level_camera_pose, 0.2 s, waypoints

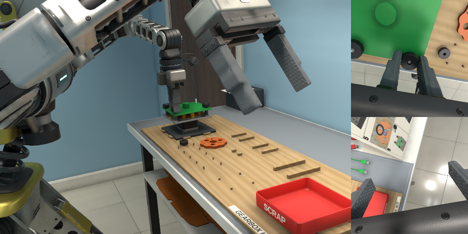R 108 89 403, 41 83 -38, -68 0 -73, 110. L -24 271 1083, 0 100 0, 36 0 -93, 24. Base. Camera 378, -2 27 96, 100 8 0
R527522351541583462432500427110 L494568521500600500536500407024 B500500500

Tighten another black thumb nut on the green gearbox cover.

R527522351540583462432500427110 L494568521500600500484500401014
